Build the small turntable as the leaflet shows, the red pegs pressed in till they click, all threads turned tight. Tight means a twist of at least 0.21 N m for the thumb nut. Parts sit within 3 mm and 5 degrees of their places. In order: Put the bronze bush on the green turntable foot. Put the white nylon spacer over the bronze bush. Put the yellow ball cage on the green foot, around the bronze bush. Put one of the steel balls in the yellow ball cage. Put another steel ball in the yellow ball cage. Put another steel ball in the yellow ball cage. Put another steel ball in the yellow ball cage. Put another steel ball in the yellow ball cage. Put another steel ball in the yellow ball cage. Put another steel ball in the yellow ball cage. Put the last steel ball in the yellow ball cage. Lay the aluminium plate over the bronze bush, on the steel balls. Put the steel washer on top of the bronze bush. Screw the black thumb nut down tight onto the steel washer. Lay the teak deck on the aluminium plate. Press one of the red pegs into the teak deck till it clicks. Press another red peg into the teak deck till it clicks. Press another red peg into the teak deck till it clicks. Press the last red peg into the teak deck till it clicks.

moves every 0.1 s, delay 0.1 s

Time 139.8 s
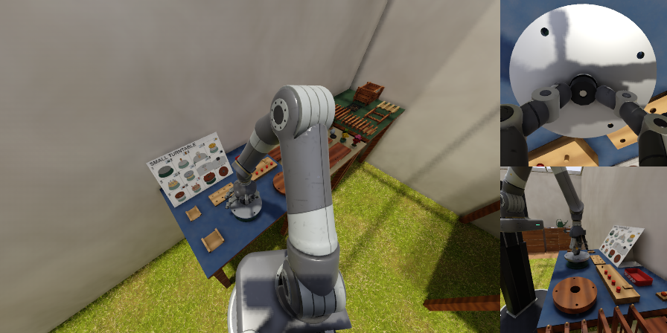C549 R495700363500600500400500503025t500474676i530598675m500523678r470603673e526545324

R499499500500553500500
R499500500500553500500
R499500500500553500500
R499500500500553500500
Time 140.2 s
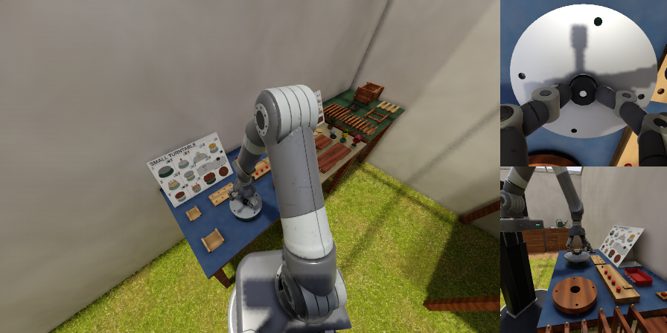C549 R495700364500600500443500582025t500474676i530595676m500523678r470602674e515545320

R499500500500552500500
R499500500501552500500
R500500500501553500500
R500500500500553500500
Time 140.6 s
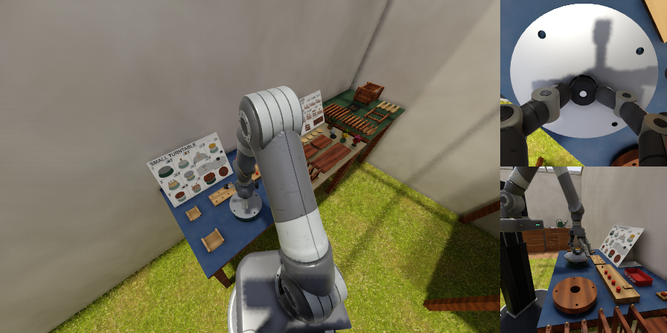C549 R495700363500600500510500599025t500474676i530595676m500523678r470602674e509545317

R499500500500553500500
R500500500500553500500
R500500500500553500500
R500500500500553500500
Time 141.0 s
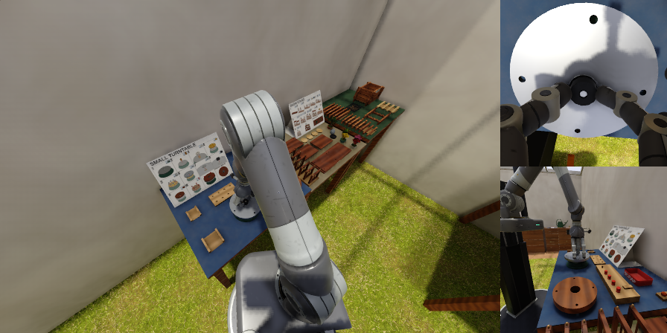C549 R496700363500600500580500560025t500474676i530595676m500523678r470602674e501546314

R500500500500553500500
R500500500500553500500
R500500500500553499500
R500500500500553499500
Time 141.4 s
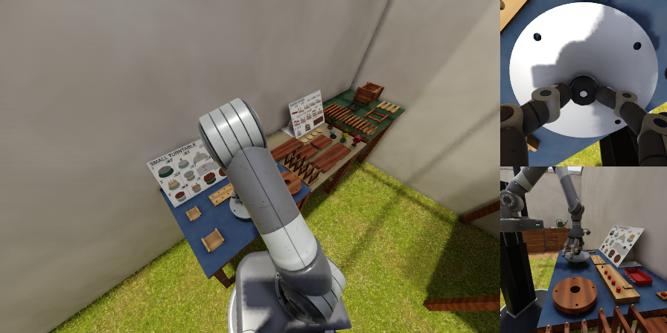C549 R496700363499600500598501482025t500475676i530595676m500523678r470602674e492548310

R500500500500553500500
R500500500500553500500
R500500500500552500500
R499500500500553500500
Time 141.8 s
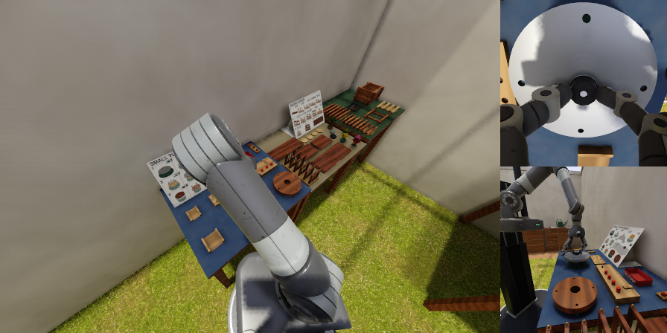C549 R495700363500600500554500416025t500475676i530595676m500523678r470602674e481553305

R499500500500553500500
R499500500500540499500
R500500500500519499500
R500500500500504500500
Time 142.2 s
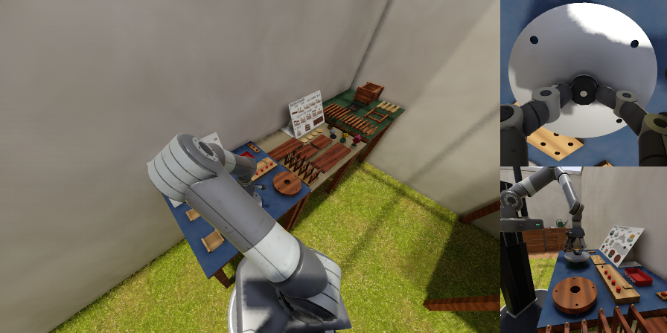C549 R495700363500600500483500402025t500475676i530595676m500523678r470602674e471559300

hold
hold
R500499500t500509497m500487495r500499500
R500498500500499500500t500501500m500499500r500501500
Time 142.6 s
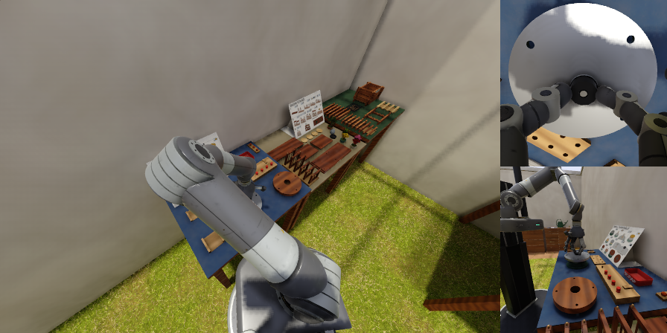C549 R495700363500600500479500402025t500475676i530595676m500523678r470602674e471560299

R500499500500494500500t500498500m500501500r500501500
R500499499500487500500t500497500m500502500
R500499499500471500500t500496500m500503500
R501500500500456500500t500495500i500508496m500505500r500506496
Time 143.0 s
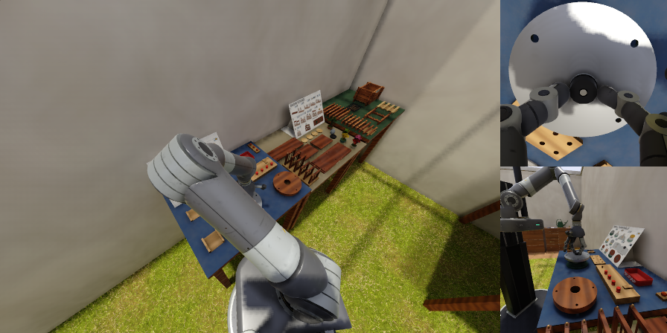C549 R495700363500600500495500400030t500472676i530595676m500526678r470602674e472559300

R501500500500450500500t500495500i500517491r500513491
R500500500500449500500t500497500i500517491
R500500500500449500500i500516489r500511492
R501499500500449500500i500514489r500511491
